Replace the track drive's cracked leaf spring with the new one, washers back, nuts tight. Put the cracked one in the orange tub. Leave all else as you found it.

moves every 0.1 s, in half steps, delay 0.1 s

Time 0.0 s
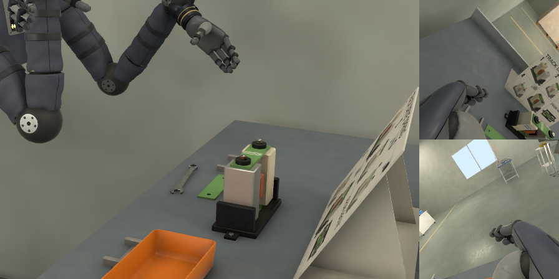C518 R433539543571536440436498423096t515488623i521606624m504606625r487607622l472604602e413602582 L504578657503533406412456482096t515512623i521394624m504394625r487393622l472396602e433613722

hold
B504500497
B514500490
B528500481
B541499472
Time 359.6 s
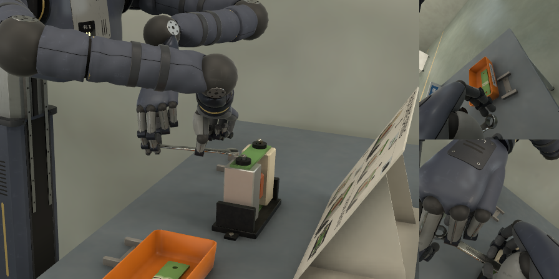C518 R498606551489599511515490598002t518533606i519557608m507545564r490542558l479542552e426549509 L475602555514599497515501599034t515477624i524429625m506428625r490460566l478461559e523556643

L533446563490488498500e533470563
R502498502 L554460580490484500500
L563472584490484500500
R502500502 L568482583490484500500
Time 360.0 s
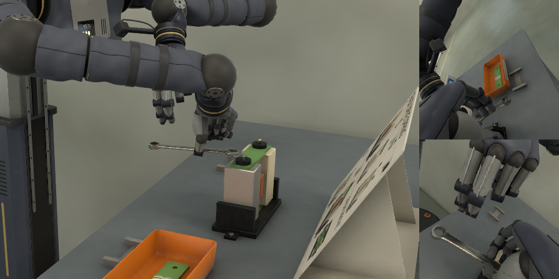C518 R497606551490599511515490598002t518533606i519557608m507545564r490542558l479542552e426549509 L483591568515599491506508600034t515477624i524429625m506428625r490460566l478461559e529550655

L569488579490484498500
L571492575492484498500
L573494576494484501500e503498617
L575496576494484501500e493492615
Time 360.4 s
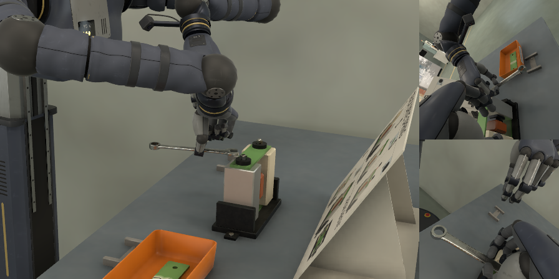C518 R497606551489599511515490598002t518533606i519557608m507545564r490542558l479542552e426549509 L498589585517598486494515599034t515477624i524429625m506428625r490460566l478461559e533552680

L574498574494484499500e487494616
L573500576494484499500e475494611
L573500576496484499500
L573500576496482499500
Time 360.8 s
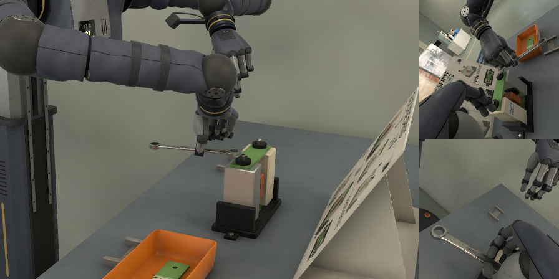C518 R498606551489599511515490598002t518533606i519557608m507545564r490542558l479542552e426549509 L514588601519597483482520596034t515477624i524429625m506428625r490460566l478461559e530550705

L574500574498482498500
L571502577498482498500
L571500577498482498500
L569500579498480498500
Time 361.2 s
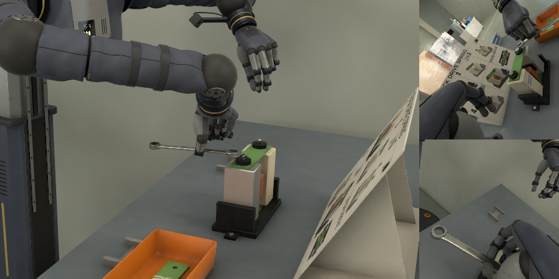C518 R498606551489599511515490598002t518533606i519557608m507545564r490542558l479542552e426549509 L530588618523596484470522593034t515477624i524429625m506428625r490460566l478461559e521549726

L569498579498480498500
L566498580500480498500
L566498580501480496500
L564500580501480496500
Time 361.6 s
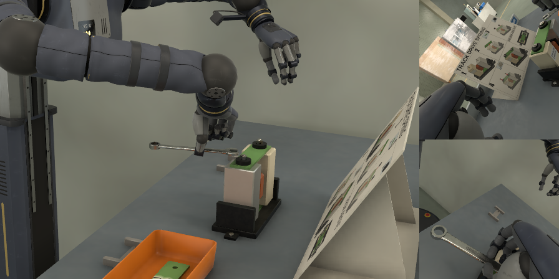C518 R497606551489599511515490598002t518533606i519557608m507545564r490542558l479542552e426549509 L545588635526596487457523587034t515477624i524429625m506428625r490460566l478461559e510546741

L564498582501480496500
L564498580499480496500
L561498577499482496500
L549500564501484496500
